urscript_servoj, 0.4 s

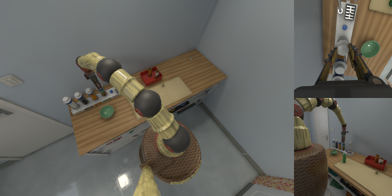R joints -21 53 17 52 1 58 -80, 765 280 222, 0 1 -100, -98 -18 0, 40. Torso joints 402. Base. Camera 40 165 1054, 41 -23 -88, -48 -88 1
servoj([-0.3604, 0.9224, 0.2942, 0.9038, 0.0089, 1.0151, -1.3988])
rq_move(178)
set_torso([0.402])
set_base([0.000, 0.000, 0.0000])

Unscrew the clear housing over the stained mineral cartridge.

servoj([-0.3624, 0.9182, 0.2973, 0.9076, -0.0031, 1.0110, -2.2866])
rq_move(195)
set_base([0.000, 0.000, -0.0003])
